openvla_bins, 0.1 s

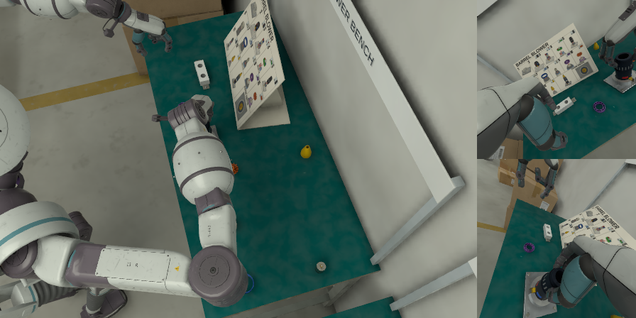R -123 -114 1428, 3 46 89, 25 -86 44, 42, tips 22 24 153, 29 87 155, 5 87 154. L -284 -374 1485, 1 46 89, -98 19 -8, 38, tips 21 -18 153, 21 -98 155, 9 -54 93. Base. Camera 1340, -2 -46 -89

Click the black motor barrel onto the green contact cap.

128 129 131 128 128 128 59 128 132 127 128 125 127 128 127 127 128 128 128 128 128 128 82 128 128 128 128 128 128 128 128 128 128 128 128
